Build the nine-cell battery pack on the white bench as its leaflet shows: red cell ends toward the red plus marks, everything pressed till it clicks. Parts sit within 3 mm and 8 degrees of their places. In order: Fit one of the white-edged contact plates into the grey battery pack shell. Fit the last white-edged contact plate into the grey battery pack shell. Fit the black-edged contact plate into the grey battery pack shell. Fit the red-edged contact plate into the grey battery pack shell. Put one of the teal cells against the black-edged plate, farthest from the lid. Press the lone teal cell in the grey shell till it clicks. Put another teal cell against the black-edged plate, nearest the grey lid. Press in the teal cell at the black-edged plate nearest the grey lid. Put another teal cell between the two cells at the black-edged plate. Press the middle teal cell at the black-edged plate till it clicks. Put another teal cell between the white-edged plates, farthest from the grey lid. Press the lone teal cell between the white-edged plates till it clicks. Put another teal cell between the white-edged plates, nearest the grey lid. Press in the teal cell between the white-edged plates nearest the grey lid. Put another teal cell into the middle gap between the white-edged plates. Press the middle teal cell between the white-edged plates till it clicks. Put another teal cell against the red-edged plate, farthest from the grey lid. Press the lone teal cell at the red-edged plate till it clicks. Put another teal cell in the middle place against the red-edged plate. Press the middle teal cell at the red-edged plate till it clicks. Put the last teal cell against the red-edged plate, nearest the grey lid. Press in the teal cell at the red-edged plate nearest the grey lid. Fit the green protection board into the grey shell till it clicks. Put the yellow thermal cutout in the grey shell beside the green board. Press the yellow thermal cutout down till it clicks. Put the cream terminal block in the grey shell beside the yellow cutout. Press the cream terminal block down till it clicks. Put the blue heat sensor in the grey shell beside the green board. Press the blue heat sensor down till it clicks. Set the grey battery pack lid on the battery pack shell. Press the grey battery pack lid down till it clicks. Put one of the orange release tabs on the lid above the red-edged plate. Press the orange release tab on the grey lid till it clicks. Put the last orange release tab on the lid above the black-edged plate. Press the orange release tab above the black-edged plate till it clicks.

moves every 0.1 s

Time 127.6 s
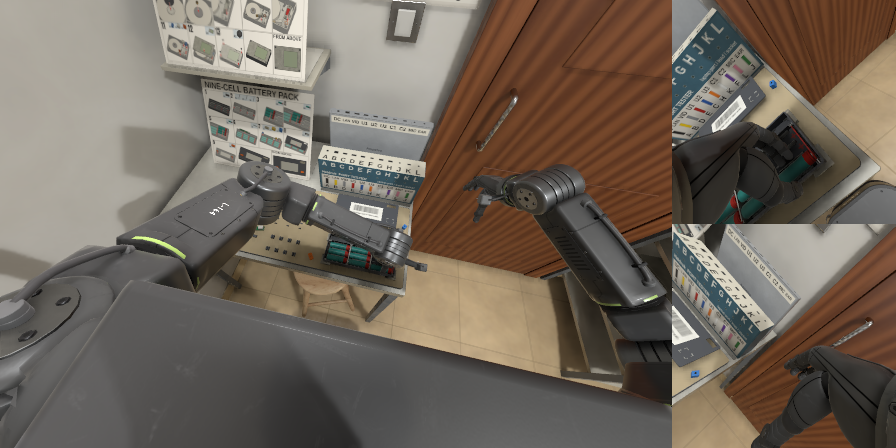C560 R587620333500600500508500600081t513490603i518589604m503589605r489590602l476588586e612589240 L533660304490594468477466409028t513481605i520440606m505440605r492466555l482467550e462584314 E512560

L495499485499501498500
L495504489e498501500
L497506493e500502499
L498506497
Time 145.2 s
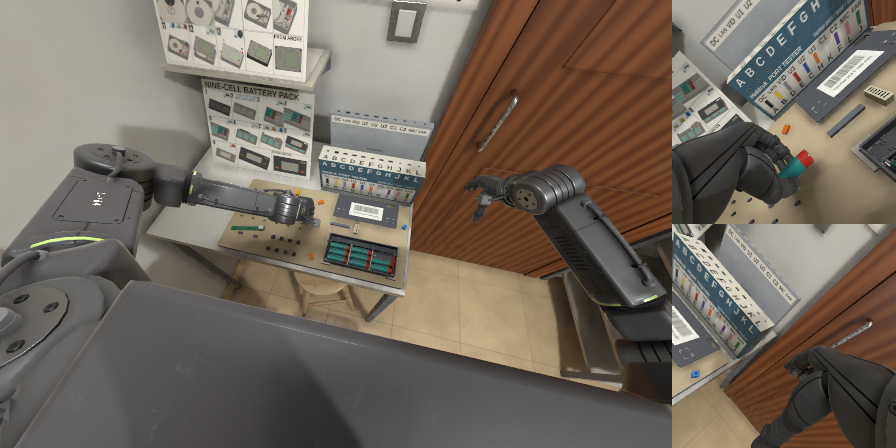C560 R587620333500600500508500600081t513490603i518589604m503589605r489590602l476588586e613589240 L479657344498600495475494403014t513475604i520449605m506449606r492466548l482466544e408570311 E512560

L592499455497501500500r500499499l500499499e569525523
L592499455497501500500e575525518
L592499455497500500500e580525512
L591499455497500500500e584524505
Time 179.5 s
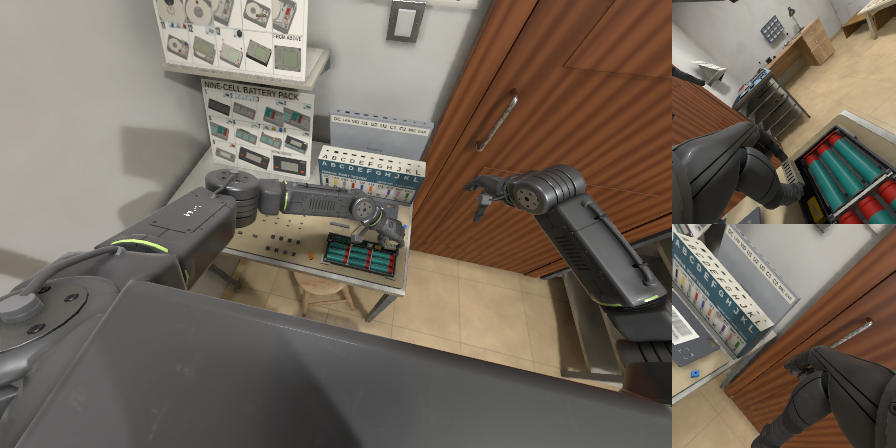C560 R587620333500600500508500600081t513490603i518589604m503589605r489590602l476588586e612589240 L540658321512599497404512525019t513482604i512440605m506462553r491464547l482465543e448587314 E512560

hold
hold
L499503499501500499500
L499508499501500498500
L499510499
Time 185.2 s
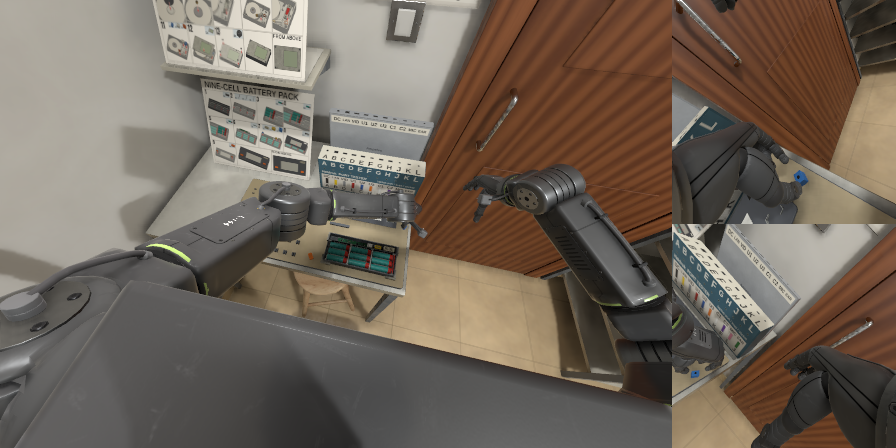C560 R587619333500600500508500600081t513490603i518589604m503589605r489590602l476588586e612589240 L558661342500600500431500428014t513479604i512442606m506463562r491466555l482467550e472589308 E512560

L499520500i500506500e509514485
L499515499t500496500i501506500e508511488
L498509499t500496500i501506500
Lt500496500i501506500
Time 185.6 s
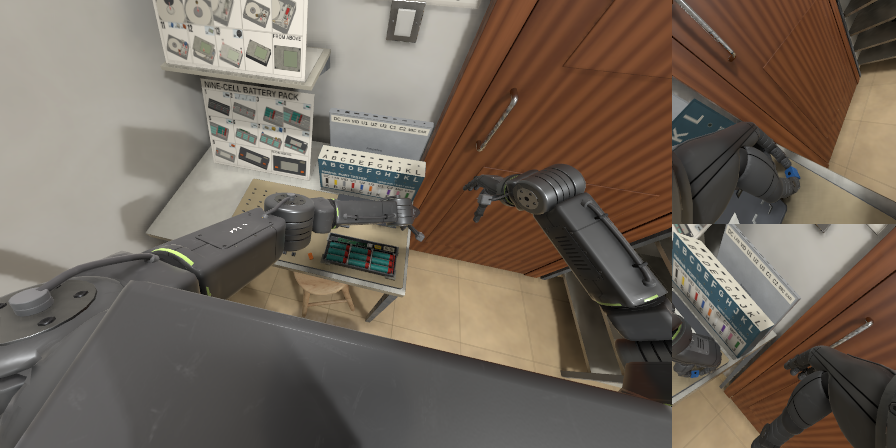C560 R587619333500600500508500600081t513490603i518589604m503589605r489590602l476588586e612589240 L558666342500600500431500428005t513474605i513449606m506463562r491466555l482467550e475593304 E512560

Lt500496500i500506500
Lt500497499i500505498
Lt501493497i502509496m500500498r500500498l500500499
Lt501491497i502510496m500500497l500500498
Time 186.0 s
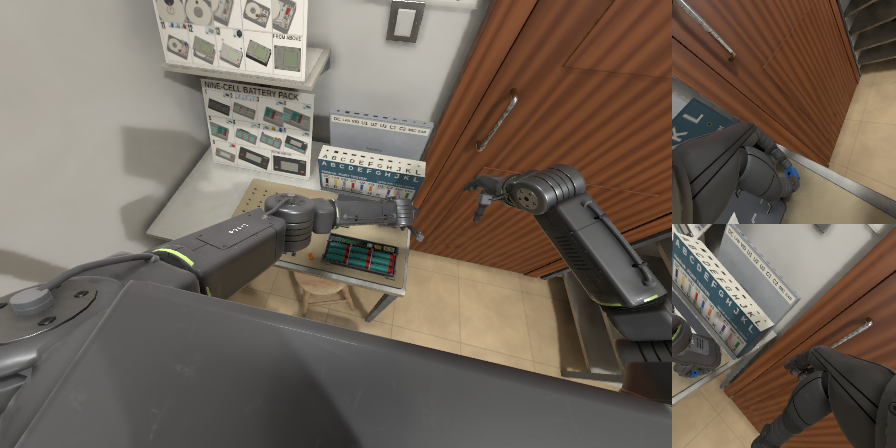C560 R587620333500600500508500600081t513490603i518589604m503589605r489590602l476588586e612589240 L558666342500600500431500428004t513474604i514451605m506463561r492466554l482467549e475593304 E512560

L499499499t501490497r500500498l501500498
L499496499m500500497r500500498l501500498
L498487499r500500498l501500498
L494478498500503501500m500500497r500500498l500500498
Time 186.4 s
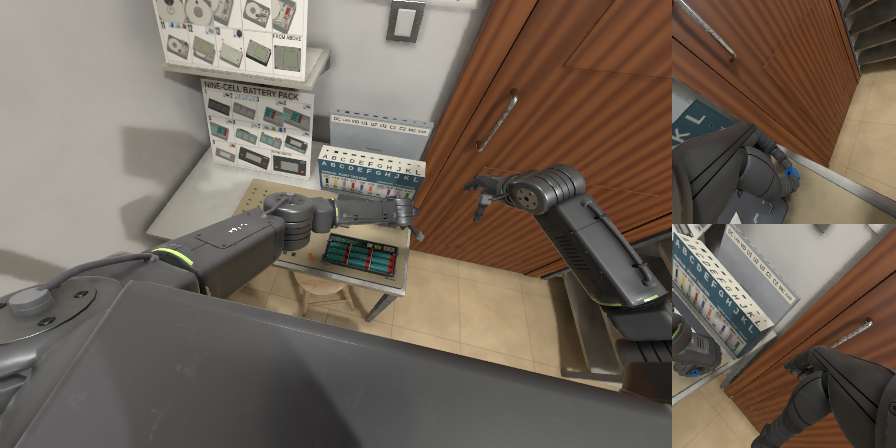C560 R587619333500600500508500600081t513490603i518589604m503589605r489590602l476588586e612589240 L557664342500600500431500428004t513473604i514451605m506463558r492466552l483467547e474593304 E512560

L475474495497513504500
L453475491494524508500m500500497r500500498l500500498
L430482487491536512500e434475531
L415489483490544516500e431471527
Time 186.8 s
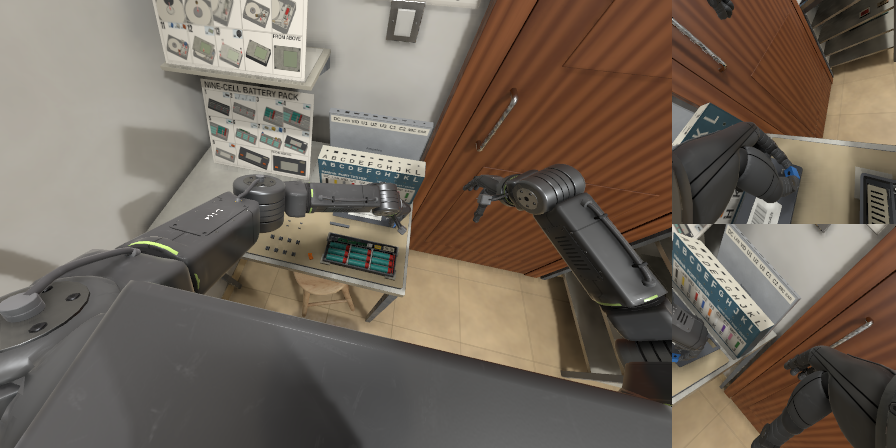C560 R587620333500600500508500600081t513490603i518589604m503589605r489590602l476588586e612589240 L543658340490599496416490447004t513473604i514451606m506463555r492466550l482467545e461588312 E512560

L407495480491548518500m500500498r500499498l500499499e435471521
L405498479492550520500e442472515
L408499478494548520500e449475509
L415500480496545519500
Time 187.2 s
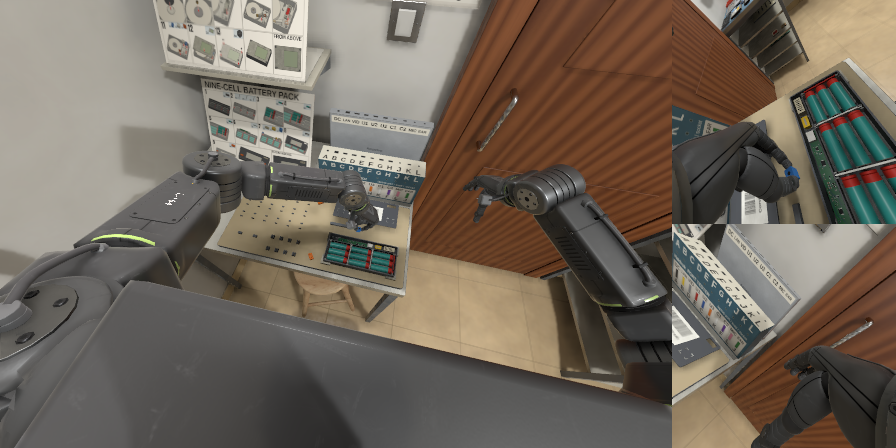C560 R587620333500600500508500600081t513490603i518589604m503589605r489590602l476588586e612589240 L514657334469595501405469496004t513473604i514451606m506463553r492466548l482466544e441580318 E512560

L433503483498536515500
L452507488499525511500
L472507493499515507500
hold
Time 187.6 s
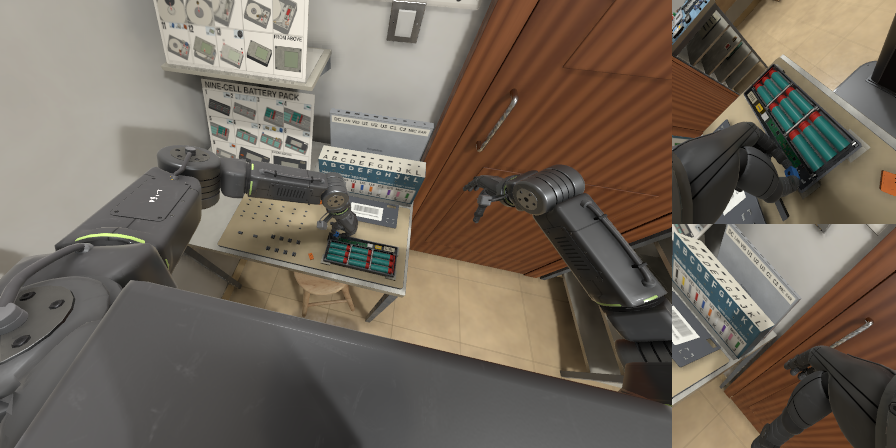C560 R587620333500600500508500600081t513490603i518589604m503589605r489590602l476588586e612589240 L500659332460591511412459521004t513473604i514451606m506463553r492466548l482466544e433577318 E512560

hold
hold
hold
hold
L500504498502498499500
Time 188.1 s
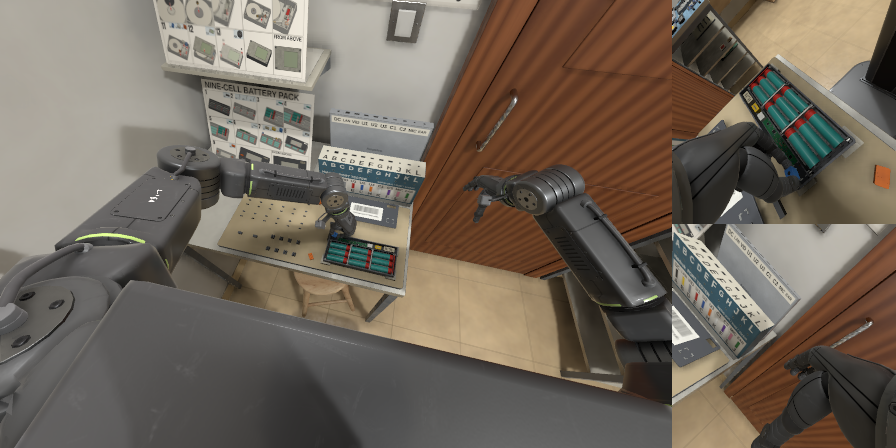C560 R587620333500600500508500600081t513490603i518589604m503589605r489590602l476588586e612589240 L499659332459591511412458523004t513473604i514451606m506463553r492466548l482466544e432577318 E512560

L500508498503496498500
L500512498503496498500
L500512498
L499509499
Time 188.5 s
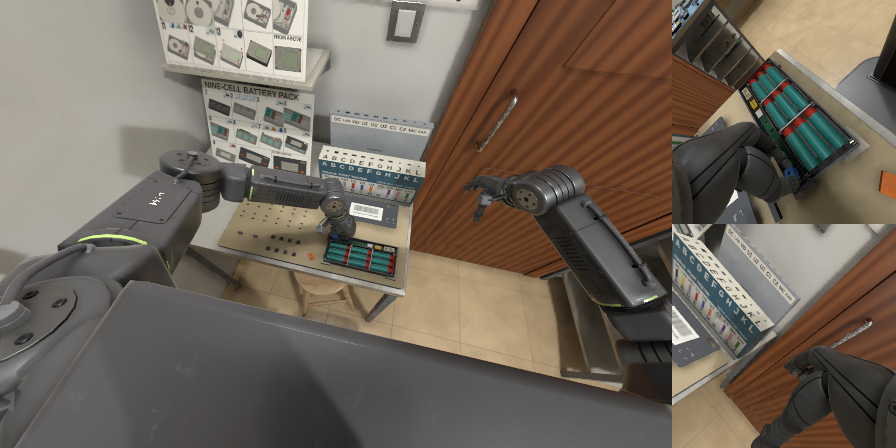C560 R587620333500600500508500600081t513490603i518589604m503589605r489590602l476588586e612589240 L499663331460591511411459519004t513473604i514451606m506463553r492466548l482466544e432578317 E512560

hold
hold
hold
hold
Lt502493499i501507498r500499499l500499499
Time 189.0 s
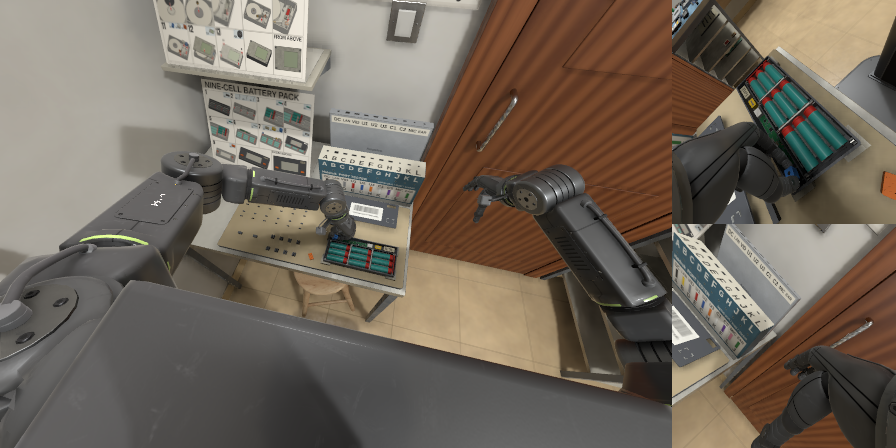C560 R587620333500600500508500600081t513490603i518589604m503589605r489590602l476588586e612589240 L499663331460591512411459518004t513473604i514451606m506463553r492466548l482466544e432579317 E512560

L500500499t500498499i500502499l500499500
Lt500501500i500499500r500501500l500500501
Lt500501500i500499500r500501501l500501501
Lt500502500i500498500
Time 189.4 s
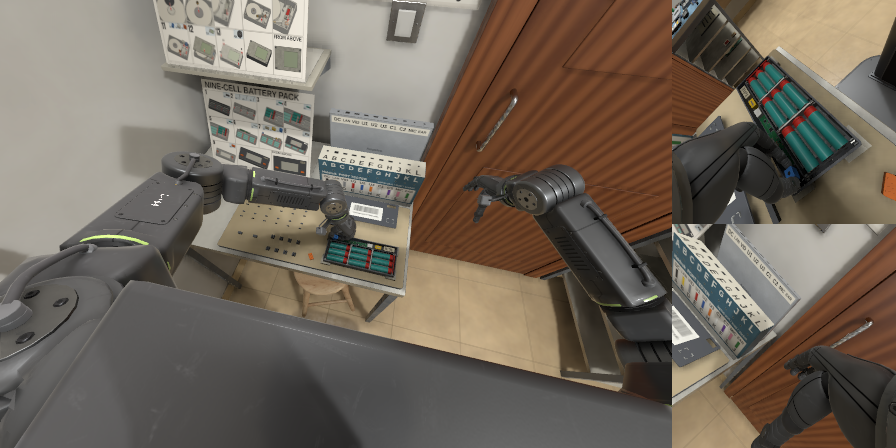C560 R587620333500600500508500600081t513490603i518589604m503589605r489590602l476588586e612589240 L499664331460591512411459518006t513475604i514449606m506463553r492466548l482466544e432579317 E512560

Lt500502500i500498500
Lt500502500i500498500
Lt500501500i499497500m500500503r500500502l500500501
Lt500499500r500500503l501501503
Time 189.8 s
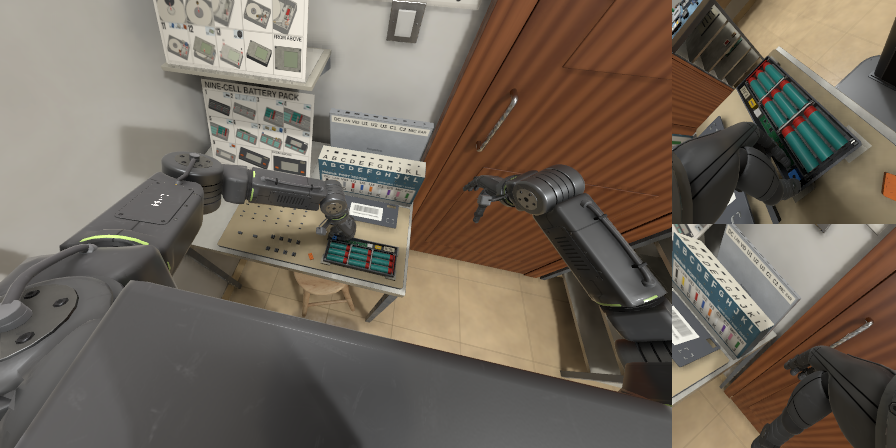C560 R587620333500600500508500600081t513490603i518589604m503589605r489590602l476588586e612589240 L499664331460591512411459518009t513477604i513446606m506463555r492466549l482466545e433579317 E512560

Lt500499500m500502504
Lm500500505
Lr500500502l500500501
Lm499499504l500500501
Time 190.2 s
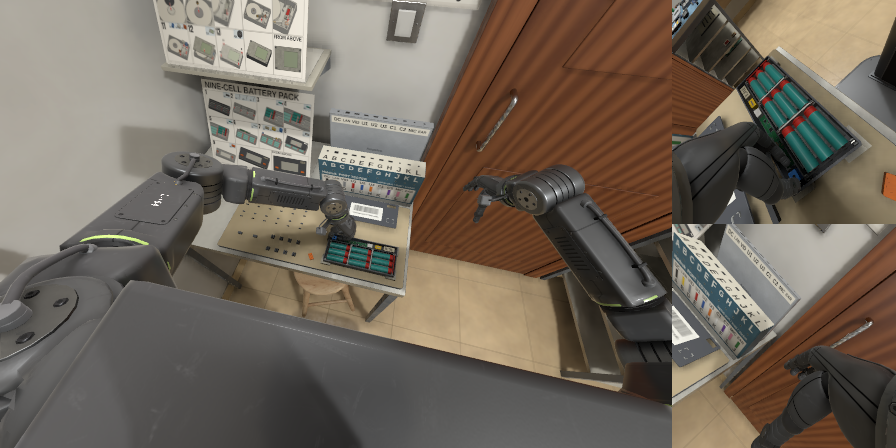C560 R587620333500600500508500600081t513490603i518589604m503589605r489590602l476588586e612589240 L499664331460591512411459518009t513476604i513445606m506463560r492466552l482467547e432579317 E512560

Lr500500502l500500501
Lr500500502l500500501
L499499499m500500501l500500502
L500497499r500500502
L499496499500500498500
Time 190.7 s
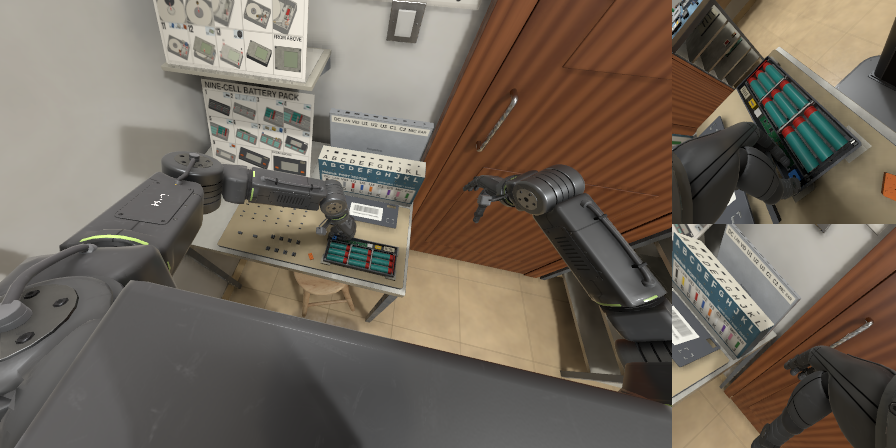C560 R587620333500600500508500600081t513490603i518589604m503589605r489590602l476588586e612589240 L499663331460591512411459518009t513476604i513445606m505463562r492466555l482467550e432579317 E512560

L494493500498499492500
L487493502495499485500
L480496503493499479500
L478500504493499477500
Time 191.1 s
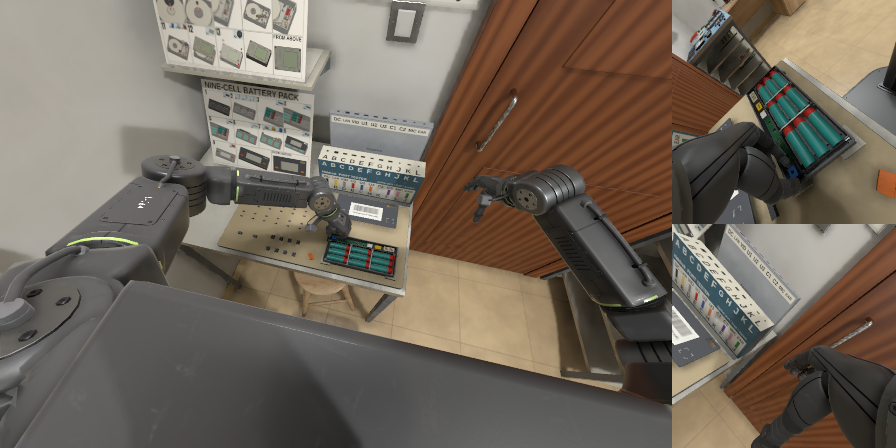C560 R587620333500600500508500600081t513490603i518589604m503589605r489590602l476588586e612589240 L496662332474596506406474520009t513476604i513445606m505463562r492466556l482467550e425579315 E512560

L483505504495499482500
L489508502
L495507501
hold
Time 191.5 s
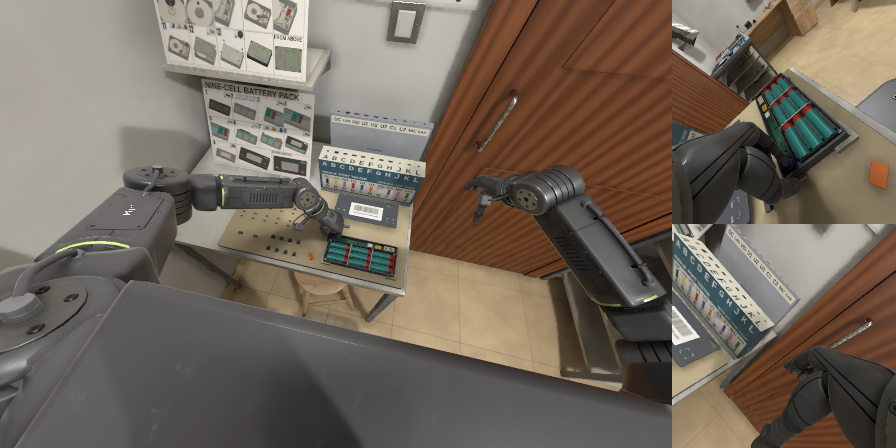C560 R587620333500600500508500600081t513490603i518589604m503589605r489590602l476588586e612589241 L494663333487599503403487520009t513476604i513446605m505463562r492466556l482467550e418581312 E512560

hold
Li500499500
hold
Li499498500
hold
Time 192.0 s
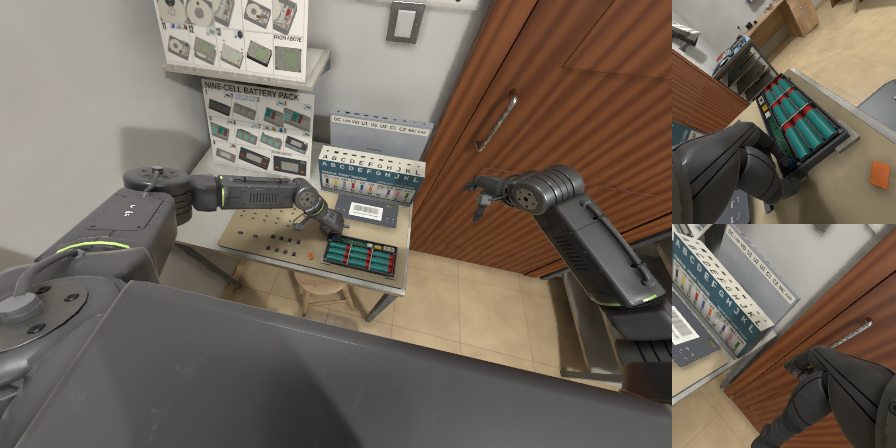C560 R587620333500600500508500600081t513490603i518589604m503589605r489590602l476588586e612589241 L494663333488599503403487520009t513476604i513446605m505463562r492466556l482467550e418582312 E512560

Ri499500500m500494500r500499500
Ri498500500m500472495r500483501l501493503 Li499498501
Ri496500500m501453477r501456489l503469505
Ri496500500m502458464r502448464l506449488
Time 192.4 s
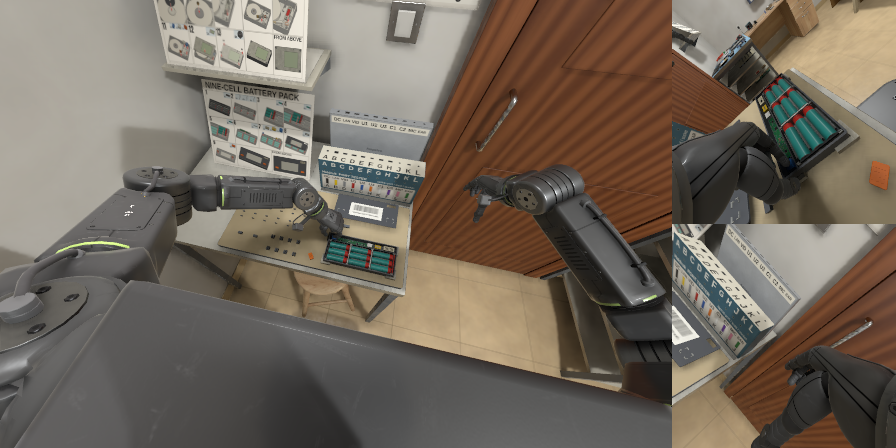C560 R587620333500600500508500600077t513490603i516589604m503569603r490578603l477582588e612589241 L494663333488599503403487520009t513476604i513446605m505463562r492466556l482467550e418582312 E512560

Rm502478468r502466456l505456464 Li499497501
Rm501494482r501488469l504479461
Rm500498493r501499489l500498477
Rm500499495r500500498l500501493
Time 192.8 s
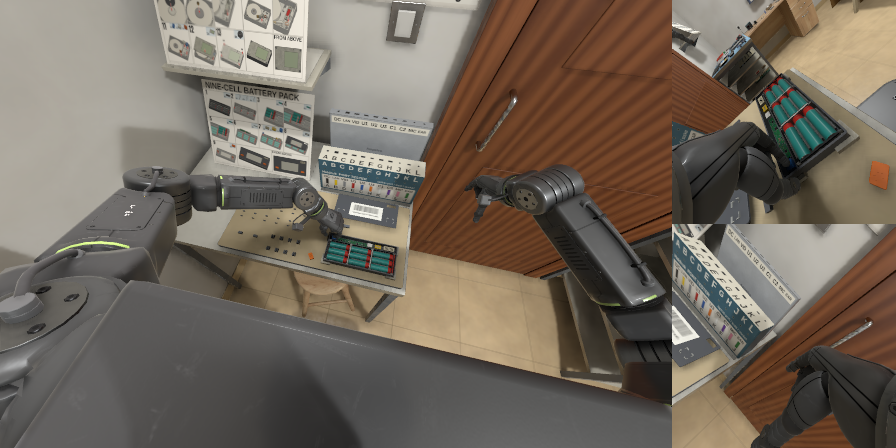C560 R587620333500600500508500600060t513489603i513588604m505537566r492533559l482533552e612589241 L494663333488599503403487520009t513476604i513446605m505463562r492466556l482467550e418582312 E512560

R498500501t500502501i500497501m500500497r500501497l500500498 L498503500t500503500i499494501
R491500504500501501500t500508501i500492501 L498494501500498501500t500509500i499487500e499493504
R483501509500502503500t500511501i500489501e494504513 L498485504500494501500t500514500i500479500
R468507517501505505500t500504501i500499500r500500499e487508523 L500480517498479499500t500517500i500472498
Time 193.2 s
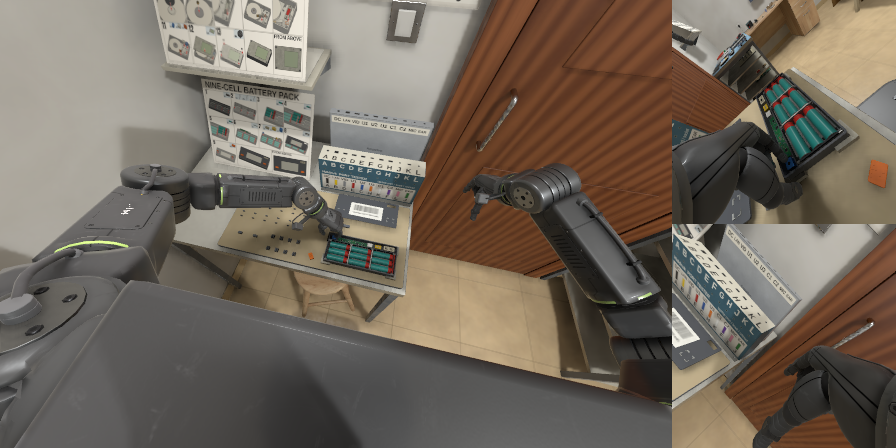C560 R585620334499600500509500600050t513495604i513579607m505537563r492534556l482533550e611590242 L494662333487599502402487518022t513484604i512434605m505463562r492466556l482467550e417580312 E512560

R456515524501507508500t500498500i500505499m500500499r500500499l500500499e477515530 L500480531495462497500t500513500i501486499
R446529530502509509500t500498500i500502499m500500499l501500500 L501487542494446494500t500508500i500498500
R442543532502509510500t500505499i500497499m501500500 L501493550494437492500i500504501
R445558530502509509500t500503500m500500501 L501497553495432490500i500504501
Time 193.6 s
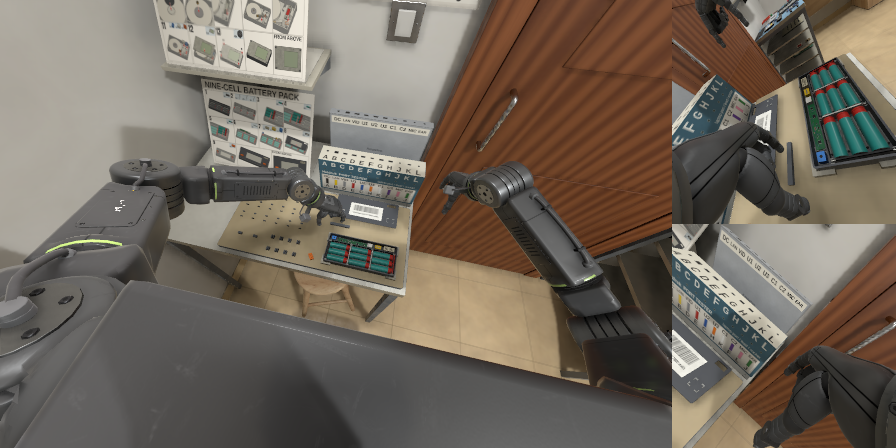C560 R571627343490599501517500599048t513497605i513580606m505537562r492534555l482533550e603596251 L494657344492599492405490471041t513497605i513422605m505463562r492466556l482467550e416578312 E512560

R452569526502508508500t500504500i500496500 L501499554497431489500
R463574518502506506500t500501500i500497500 L501500551499433489500
R474573511502504504500m500500499l500500499 L501501547501438490500
R485561505t500502500l499500500 L500507537502450492500
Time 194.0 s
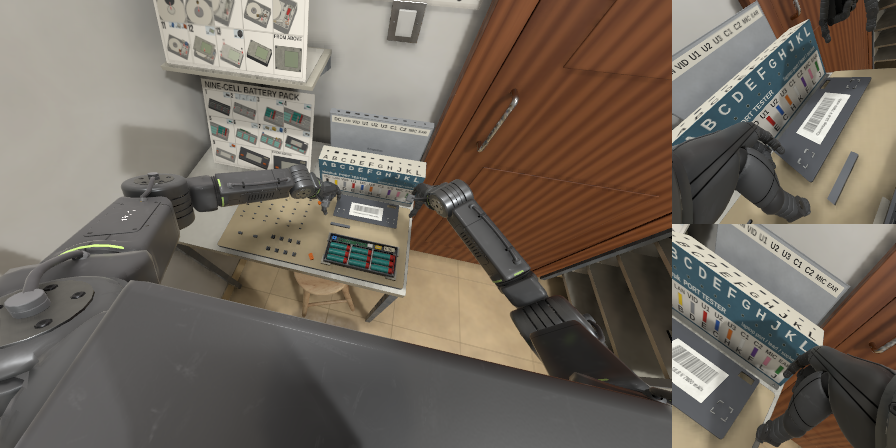C560 R558649350482598503524501597043t513501605i513576605m505537563r492534555l483533550e589606255 L496657360511599488446496416041t513497605i513424605m505463562r492466556l482467550e418585309 E512560

R493546501t500501500i500498500 L500513525503465494500
R497529499i499500500l500500501 L499514514502479497500
Ri500499500l501500500
R500505499501500500500t500501500i500501500m500500501 L500504501
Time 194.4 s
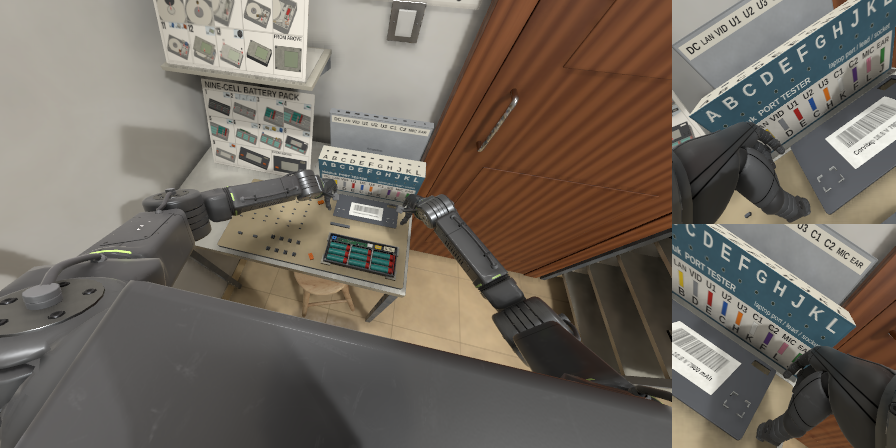C560 R556661351482598504525500597041t513502605i512575605m505537562r492534555l482533550e584609255 L496661367518598494474499404041t513497605i513424605m505463562r492466556l482467550e423592306 E512560

L500501499501499500500
hold
hold
R500508499 L500508499
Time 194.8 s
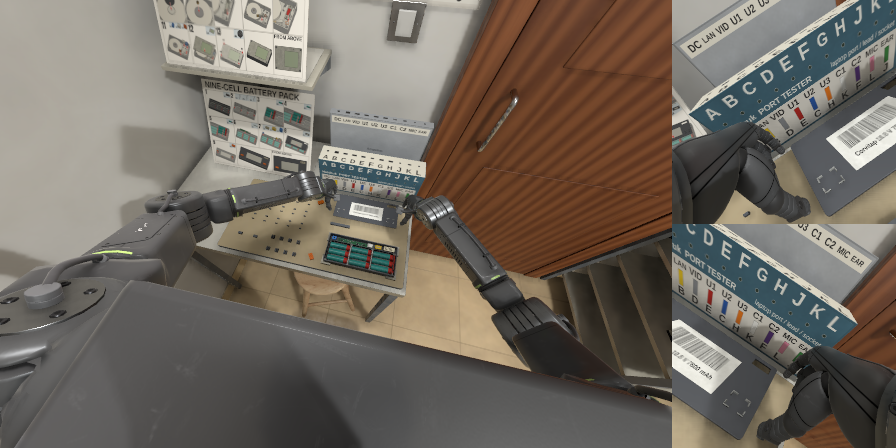C560 R556661351482598505525500597041t513503605i513576605m505537563r492534555l482533550e584609255 L496661367518598495475500403041t513497605i513424605m505463562r492466556l482467550e423592306 E512560

R501516499499500500500 L500516499
R500519499 L501518498
R500515499 L501515498
R499509499 L501509498500500500500
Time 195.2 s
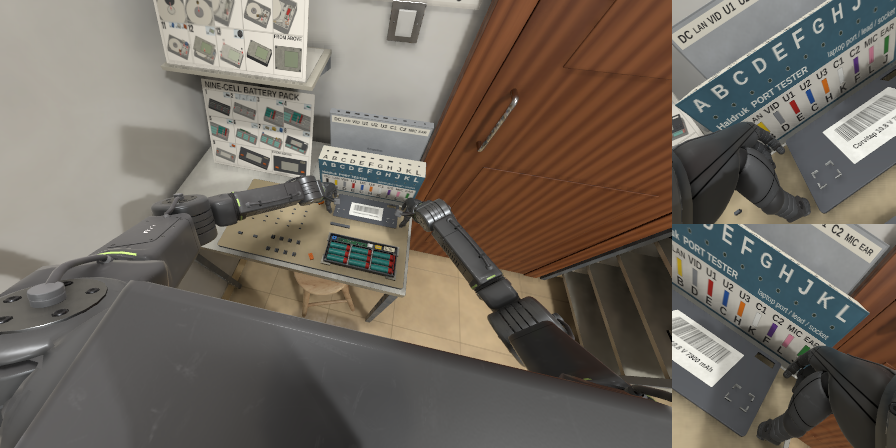C560 R557666351482598504525501597041t513503605i513576605m505537563r492534555l482533550e583610256 L496666367518598495474500403041t513497605i513424605m505463562r492466556l482467550e425594305 E512560

R498504499 L501504499
R497501500 L503501498
R495500500 L505500498
R495499500 L506499498
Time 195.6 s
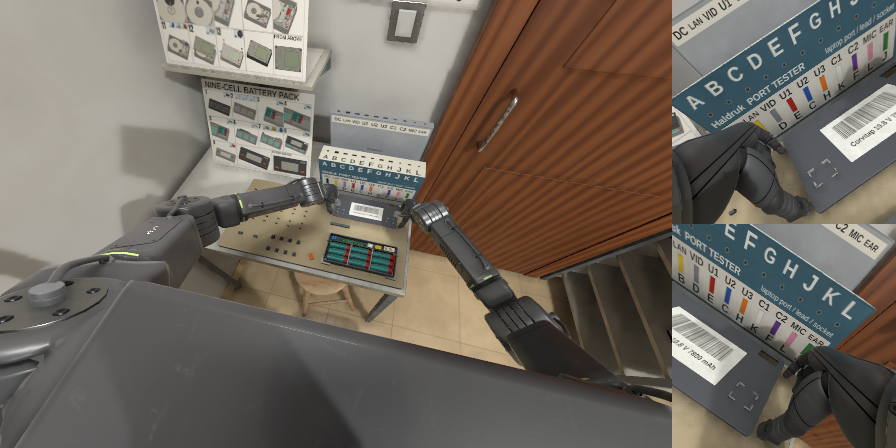C560 R556667351482598504525501597041t513503605i513576605m505537563r492534555l482533550e582610256 L497667367518598495475500403041t513497605i513424605m505463562r492466556l482467550e426595305 E512560

R494499500 L506499498
R495499500 L505499498
L503498498
R498494500501500500500 L502494498
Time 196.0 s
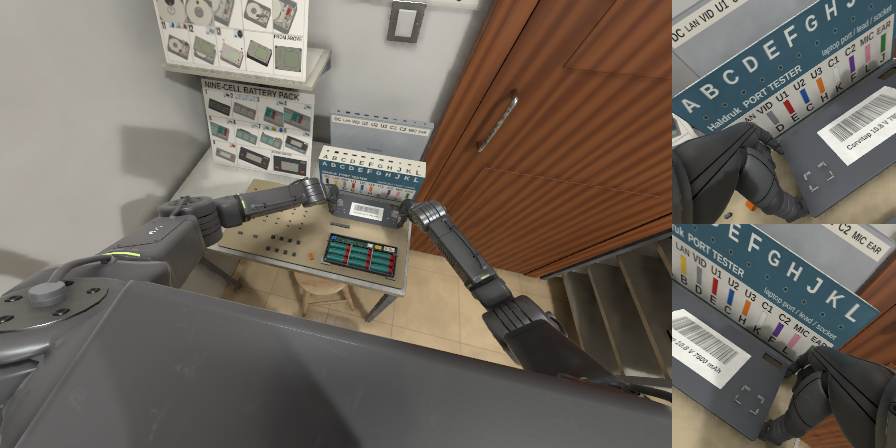C560 R554667352482598504525501597041t512503605i512576605m505537563r492534555l482533550e581611256 L498667366518598495475500403041t511497604i512424605m505463562r492466556l482467550e427595305 E512560

R498488498 L501488497
R497481492 L500481491t502500500e489493502
R495478482 L498478481e482493499
R493482467t502500499 L495482466t503500500e475496492
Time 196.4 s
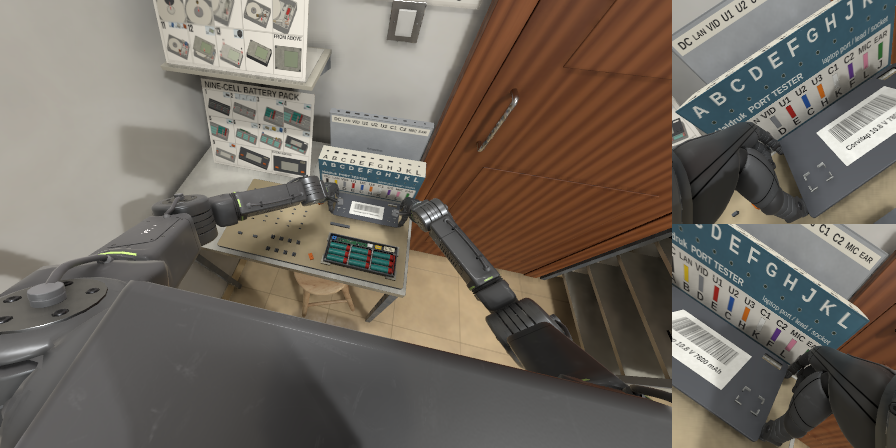C560 R554663350482598505525500597041t511503605i512576605m505537563r492534555l482533550e583611254 L498663364518598495475500403040t511497604i512424605m505463562r492466556l482467550e424594305 E512560

R490488453 L492489451e470501484
R488495441t503500500 L490494440e468505478
R487498434i501500501 L489498434t503500500e469507475
R487499433t504501500 L489499433i502500500e471506474
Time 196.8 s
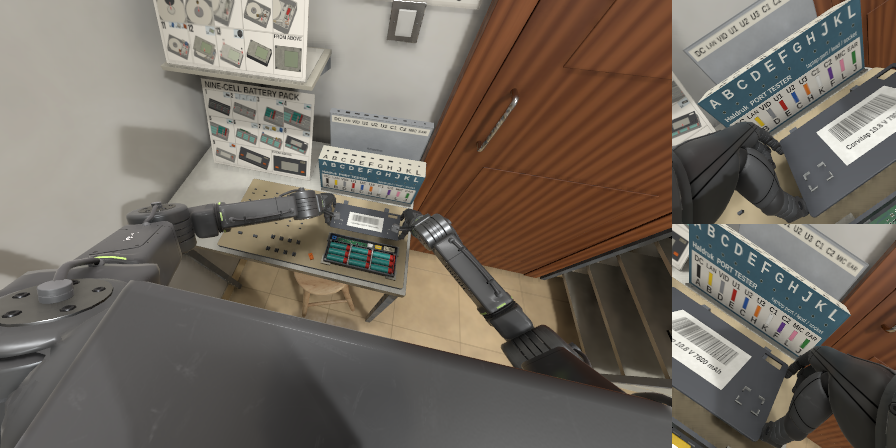C560 R551660335482598505525500597041t511503604i512576605m505537563r492534555l482533550e587613242 L495660349518598495475500403041t512497604i512424605m505463562r492466556l482467550e414595300 E512560

R487499436i502499500 L490499435t504500500e474506475
R488500443t503500500i501500500 L491499442e478505477
R490500451t502502501m500500499 L493500450e483504480
R492501463t501501501 L495501462e488503485
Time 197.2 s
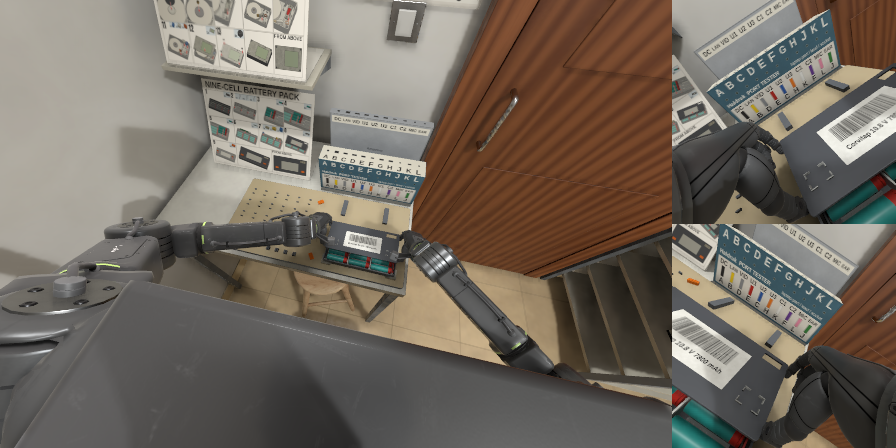C560 R547660317482598505525500597041t511503604i512576606m505537563r492534555l482533550e591613228 L491660331518598495475500403041t512497604i513424605m505463562r492466556l482467550e406596293 E512560

R494501474r500500499l500500499 L497501473e493502490
R496501484t502501500i501499500m500500499 L499501483
hold
hold
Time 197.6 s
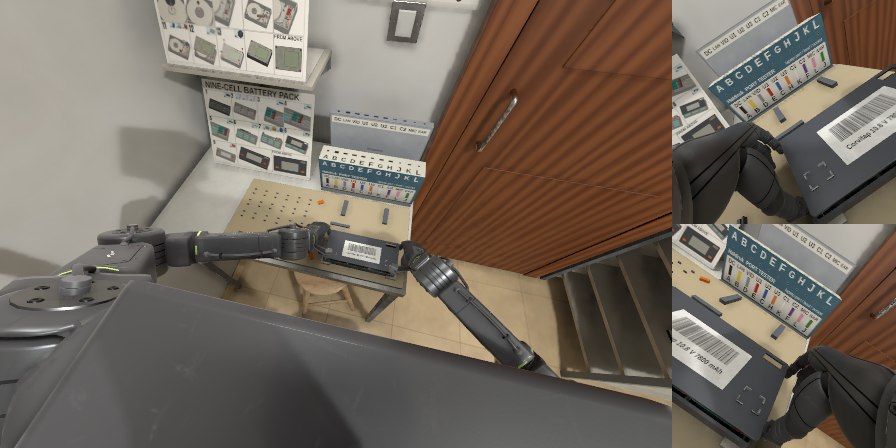C560 R546661310482598505525500597040t510504604i512576605m505537561r492534554l482533549e591613223 L490660325518598495475500403041t512497604i513424605m505463562r492466556l482467550e404597290 E512560

hold
hold
R498502498501500500500 L500503499501500499500
R497504498 L500505499
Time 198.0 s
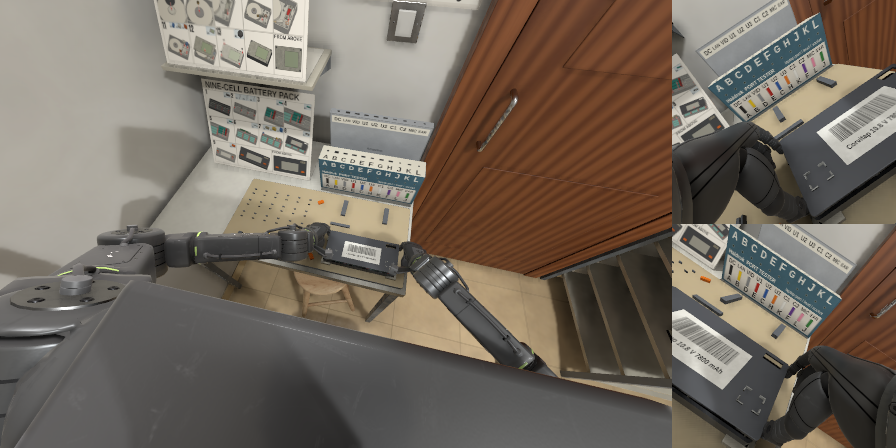C560 R546661310482598505525500597040t510504604i512576605m505537561r492534554l482533549e591613223 L490661325518598495475500403041t512497604i513424605m505463562r492466556l482467550e404597290 E512560

L500505499501501499500t504500500
R498502499501500499500 L501503499501501499500
hold
R498500499
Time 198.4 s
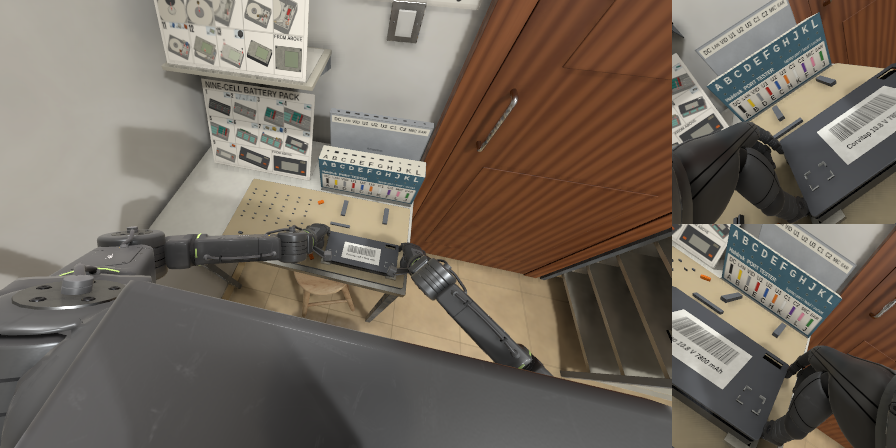C560 R546662310483598506526499597040t510504604i512576605m505537561r492534554l482533549e591613222 L490662325519598496474501403041t513497604i513424605m505463562r492466556l482467550e404597289 E512560

Lt504499500
hold
Lt503498500
hold
Lt503498501
L501500499t503497501
R498500500 L501501499
R498502500 L501503499i500501500
R498503500 L501504499t503497500
R499504500 L500505499
